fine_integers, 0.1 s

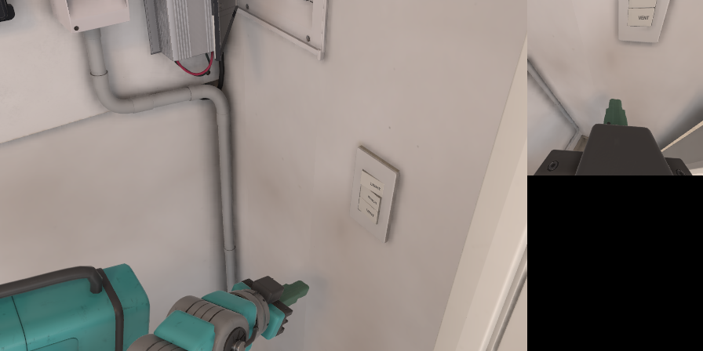R 272 87 1003, 84 29 -46, 27 -96 -11, 0. Camera -96 -364 1652, 45 67 -59, 83 -56 0
27150,8716,100253,-24914,-2660,-14790,0

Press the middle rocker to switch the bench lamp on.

27441,8163,103679,-23413,-3002,-16596,0
